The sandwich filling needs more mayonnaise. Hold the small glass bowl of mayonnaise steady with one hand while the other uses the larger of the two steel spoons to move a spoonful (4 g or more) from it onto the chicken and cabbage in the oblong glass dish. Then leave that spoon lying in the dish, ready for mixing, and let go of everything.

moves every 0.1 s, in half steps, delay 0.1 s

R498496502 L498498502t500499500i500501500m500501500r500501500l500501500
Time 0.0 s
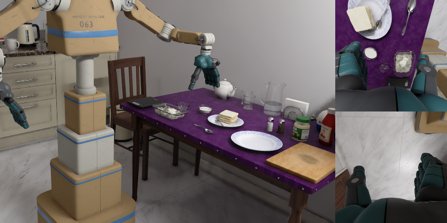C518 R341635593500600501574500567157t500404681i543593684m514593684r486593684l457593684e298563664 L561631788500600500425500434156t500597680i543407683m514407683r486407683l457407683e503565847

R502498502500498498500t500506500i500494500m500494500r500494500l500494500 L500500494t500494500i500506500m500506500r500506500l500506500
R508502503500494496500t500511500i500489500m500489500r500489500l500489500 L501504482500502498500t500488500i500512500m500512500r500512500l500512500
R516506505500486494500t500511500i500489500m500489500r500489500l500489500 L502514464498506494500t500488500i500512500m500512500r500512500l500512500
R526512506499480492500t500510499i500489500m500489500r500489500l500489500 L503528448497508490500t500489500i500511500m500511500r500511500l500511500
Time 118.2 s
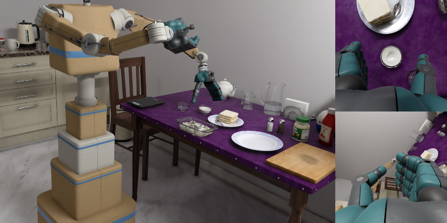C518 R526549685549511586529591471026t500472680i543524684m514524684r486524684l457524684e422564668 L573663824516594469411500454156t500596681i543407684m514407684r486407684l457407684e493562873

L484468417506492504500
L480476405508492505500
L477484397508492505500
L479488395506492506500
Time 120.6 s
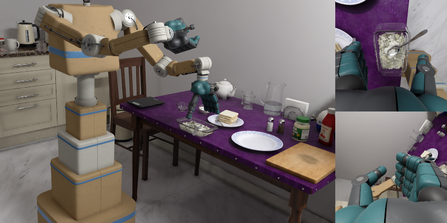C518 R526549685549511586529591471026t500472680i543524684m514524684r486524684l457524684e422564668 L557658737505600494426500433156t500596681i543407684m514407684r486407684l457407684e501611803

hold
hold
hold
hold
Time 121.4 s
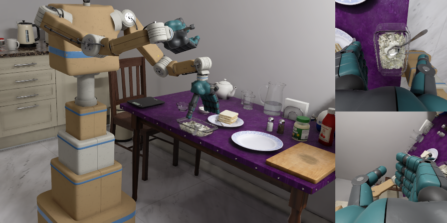C518 R526549685549511586529591471026t500472680i543524684m514524684r486524684l457524684e422564668 L557658737505600494426500433156t500596681i543407684m514407684r486407684l457407684e501611803

L498516500
L496532500
L496544500502502500500
L496548500
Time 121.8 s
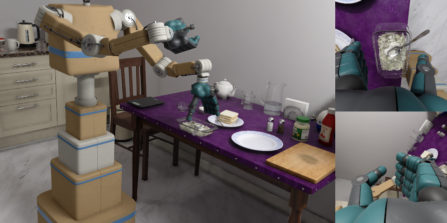C518 R526549685549512586529591471026t500472680i543524684m514524684r486524684l457524684e422564668 L557662737505600494426500433156t500596681i543407684m514407684r486407684l457407684e500612802

L496544500
L496540502
L496536502
L496526500
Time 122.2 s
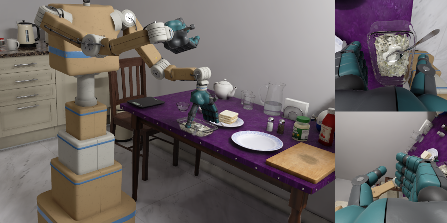C518 R526549685550512586529591471026t500472680i543524684m514524684r486524684l457524684e422564668 L557673737504600495425500433156t500596681i543407684m514407684r486407684l457407684e496615800

L496516500
hold
hold
hold
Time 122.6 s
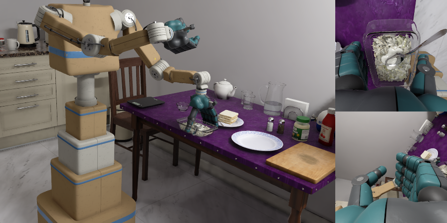C518 R526549685549511586529591471026t500472680i543524684m514524684r486524684l457524684e422564668 L557678737505600495425500433156t500596681i543407684m514407684r486407684l457407684e495616800

hold
Lt500498500i500502500m500502500r500502500l500502500
L498496500t500495500i500505500m500505500r500505500l500505500
hold
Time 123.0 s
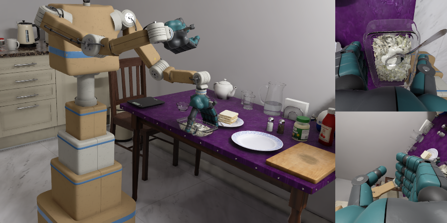C518 R526549685549511586529591471026t500472680i543524684m514524684r486524684l457524684e422564668 L557677737505600495425500433156t500596681i543407684m514407684r486407684l457407684e495616800

hold
Lt500499499i500503499m500503499r500503499l500503499
Lt500502499i500503499m500503499r500503499l500503499
Li500504500m500504500r500504500l500504500
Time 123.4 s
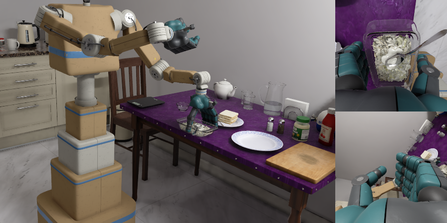C518 R526549685549511586529591471026t500472680i543524684m514524684r486524684l457524684e422564668 L557678737505600495425500433153t500592681i543412684m514412684r486412684l457412684e495616800

Li500505500m500505500r500505500l500505500
Li500505500m500505500r500505500l500505500
Li500505500m500505500r500505500l500505500
Li500504500m500504500r500504500l500504500
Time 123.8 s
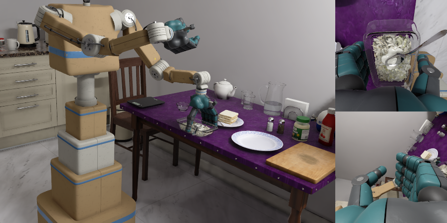C518 R526549685549511586529591471026t500472680i543524684m514524684r486524684l457524684e422564668 L557678737505600495425500433150t500594680i543418684m514418684r486418684l457418684e495616800

Li500504500m500504500r500504500l500504500
Li500499500m500499500r500505500l500505500
Lr500499500
Lr500499500l500505500
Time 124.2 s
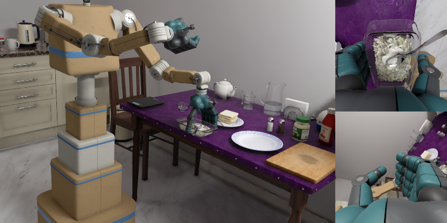C518 R526549685549512586529591471026t500472680i543524684m514524684r486524684l457524684e422564668 L557678737505600495426500433146t500594680i543422684m514422684r486422684l457422684e495616800

hold
Ll500505500
hold
hold
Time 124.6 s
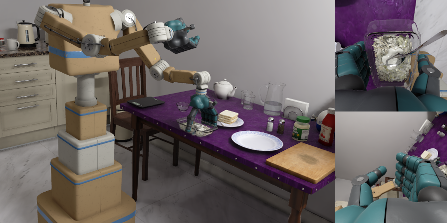C518 R526549685549511586529591471026t500472680i543524684m514524684r486524684l457524684e422564668 L557678737505600495425500433147t500594680i543421684m514421684r486421684l457421684e495616800

hold
Lt500494502i500502500m500502500r500502500l500502500
Lt500483505i500506501m500506501r500506501l500506501
Lt500472508i500511502m500511502r500511502l500511502
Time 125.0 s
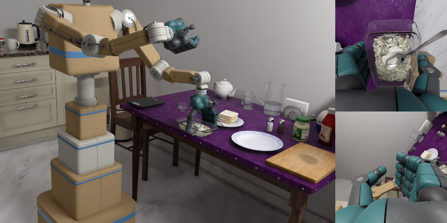C518 R526549685549511586529591471026t500472680i543524684m514524684r486524684l457524684e422564668 L557678737505600495425500433146t500593680i543421684m514421684r486421684l457421684e495616800

Lt500469507i500513502m500513502r500512502l500512502
Li500514502m500514502r500514502l500514502
hold
hold
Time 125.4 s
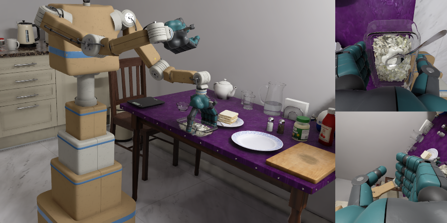C518 R526549685549511586529591471026t500472680i543524684m514524684r486524684l457524684e422564668 L557677737504600495425500433140t500589682i543422684m514422684r486422684l457423684e495616800

hold
hold
hold
hold
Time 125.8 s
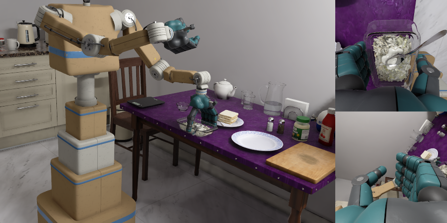C518 R526549685549511586529591471026t500472680i543524684m514524684r486524684l457524684e422564668 L557677737504600495425500433140t500589682i543423684m514423684r486423684l457423684e495616800

hold
hold
L494496504
L493496509
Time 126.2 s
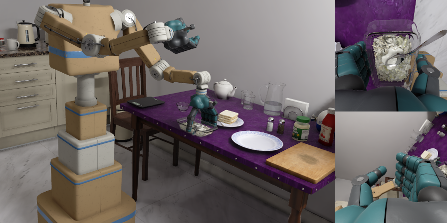C518 R526549685549511586529591471026t500472680i543524684m514524684r486524684l457524684e422564668 L557677737504600495425500433140t500589682i543423684m514423684r486423684l457423684e495616800

L487496517
L484496523
L478496532
L474496538
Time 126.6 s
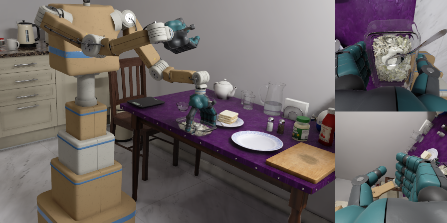C518 R526549685549511586529591471026t500472680i543524684m514524684r486524684l457524684e422564668 L556677739505600495426500433140t500589681i543423684m514423684r486423684l457423684e494617803

L471496544500500500500
L469496548
L466496554
L462498559
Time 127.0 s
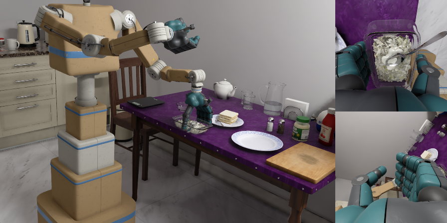C518 R526549685549511586529591471026t500472680i543524684m514524684r486524684l457524684e422564668 L550677748505600495426500433140t500589681i543423684m514423684r486423684l457423684e491618813

L462498561
L462498561
L462498561
L460498561t500473506i500514502m500514502
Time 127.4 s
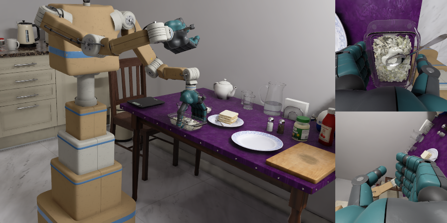C518 R526549685549511586529591471026t500472680i543524684m514524684r486524684l457524684e422564668 L543677759505600494426500433140t500589681i543423684m514423684r486423684l457423684e486618826

L460498563
L460498561500498500500
L462498561
L462498561
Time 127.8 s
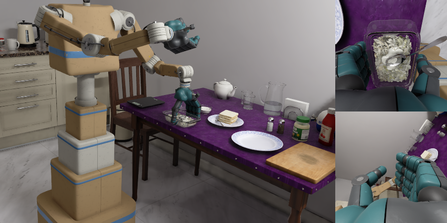C518 R526549685549511586529591471026t500472680i543524684m514524684r486524684l457524684e422564668 L535677771505600494426500433140t500589681i543423684m514423684r486423684l457423684e481615841

L462498561
L460498559
L462498557
L466498554
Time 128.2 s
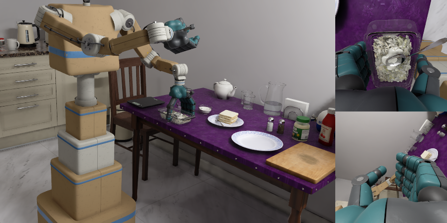C518 R526549685549511586529591471026t500472680i543524684m514524684r486524684l457524684e422564668 L528678783505600494426500433140t500589681i543423684m514423684r486423684l457423684e477608855

L469498548
L473498542
L476498536
L480498529
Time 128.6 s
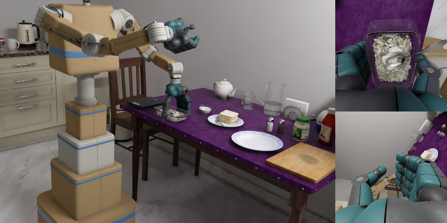C518 R526549685549511586529591471026t500472680i543524684m514524684r486524684l457524684e422564668 L522678792505600494426500433140t500589681i543423684m514423684r486423684l457423684e474601865

L485498521
L489498517
hold
L495498508
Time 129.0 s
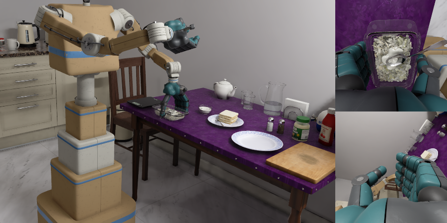C518 R526549685549511586529591471026t500472680i543524684m514524684r486524684l457524684e422564668 L519678796505600494426500433140t500589681i543423684m514423684r486423684l457423684e473597869

hold
hold
hold
hold
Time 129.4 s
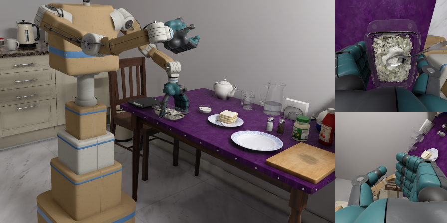C518 R526549685549511586529591471026t500472680i543524684m514524684r486524684l457524684e422564668 L519678797504600495426500433140t500589681i543423684m514423684r486423684l457423684e472596870

hold
hold
hold
hold
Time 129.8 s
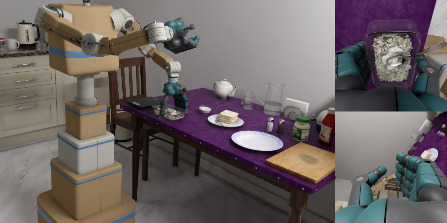C518 R526549685549511586529591471026t500472680i543524684m514524684r486524684l457524684e422563668 L519678797504600495426500433140t500589681i543423684m514423684r486423684l457423684e472596870

hold
Lt500474506
hold
hold
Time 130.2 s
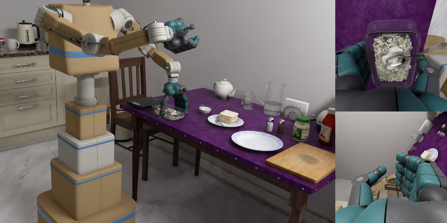C518 R526549685549511586529591471026t500472680i543524684m514524684r486524684l457524684e422563668 L519678797504600495426500433140t500589681i543423684m514423684r486423684l457423684e473596870

hold
hold
hold
hold
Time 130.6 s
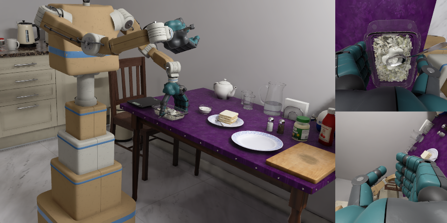C518 R526549685549511586529591471026t500472680i543524684m514524684r486524684l457524684e422563668 L519678797504600495426500433140t500589681i543423684m514423684r486423684l457423684e472596870

hold
hold
hold
hold
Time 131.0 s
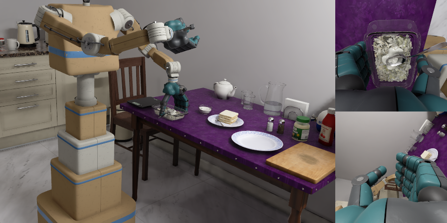C518 R526549685549511586529591471026t500472680i543524684m514524684r486524684l457524684e422563668 L519678797504600495426500433140t500589681i543423684m514423684r486423684l457423684e472596870

hold
hold
hold
hold
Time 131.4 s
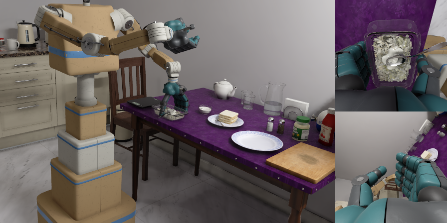C518 R526549685549511586529591471026t500472680i543524684m514524684r486524684l457524684e422563668 L519678797504600495426500433140t500589681i543423684m514423684r486423684l457423684e472596870

hold
hold
hold
hold
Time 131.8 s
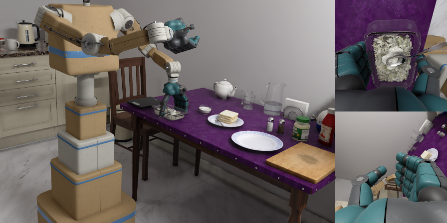C518 R526549685549511586529591471026t500472680i543524684m514524684r486524684l457524684e422563668 L519678797504600495426500433140t500589681i543423684m514423684r486423684l457423684e472596870

hold
hold
hold
hold
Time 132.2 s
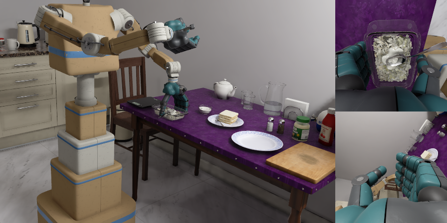C518 R526549685549511586529591471026t500472680i543524684m514524684r486524684l457524684e422563668 L519678797504600495426500433140t500589681i543423684m514423684r486423684l457423684e472596870

hold
hold
hold
hold
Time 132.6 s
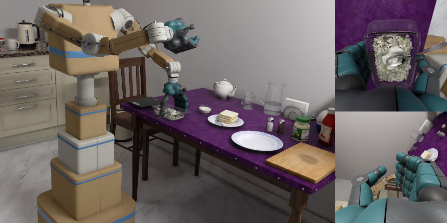C518 R526549685549511586529591471026t500472680i543524684m514524684r486524684l457524684e422563668 L519678797504600495426500433140t500589681i543423684m514423684r486423684l457423684e472596870

hold
hold
Lt500475506r500514502
hold
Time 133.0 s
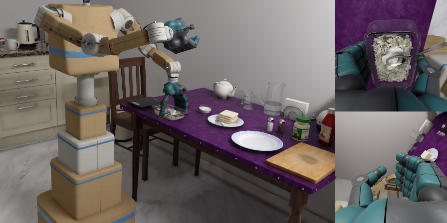C518 R526549685549511586529591471026t500472680i543524684m514524684r486524684l457524684e422563668 L519678797504600495426500433140t500589681i543423684m514423684r486423684l457423684e472596870

R494496500
hold
hold
hold
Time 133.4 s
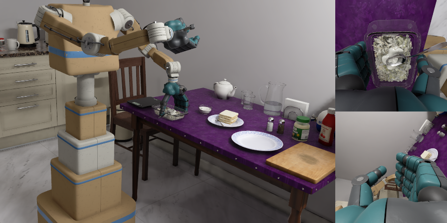C518 R526549685549511586529591471026t500472680i543524684m514524684r486524684l457524684e422563668 L519678797504600495426500433140t500590681i543424684m514424684r486424684l457424684e472596870

hold
hold
hold
hold
